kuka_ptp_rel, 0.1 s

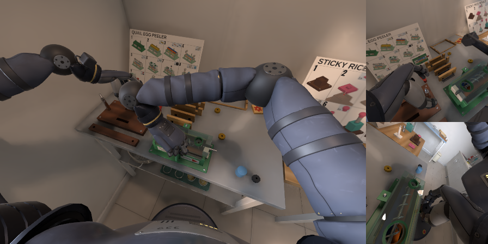R joints 93 -10 -98 88 114 -113 -144, 340 58 116, 0 0 -100, -44 -90 0, 19, tips 14 29 124, 25 63 125, 7 64 125, -10 40 63, -21 39 57. L joints 103 75 -100 114 108 -48 17, 484 229 193, -17 -39 -91, -91 42 0, 64, tips 15 -7 124, 24 -86 125, 7 -86 126, -10 -40 66, -22 -39 59. Torso joints 689. Base. Head 6 52. Camera 125 9 543, 61 7 -79, 11 -99 0

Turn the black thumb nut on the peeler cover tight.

R: PTP_REL {A1 -1.16, A2 2.52, A3 0.31, A4 -0.27, A5 2.45, A6 3.99, A7 8.32}
R: GRIP(4.0)
L: PTP_REL {A1 -0.38, A2 -0.02, A3 -0.35, A4 0.08, A5 -0.32, A6 0.61, A7 -0.11}
L: GRIP(64.6)
SET_torso({t1 4.4})
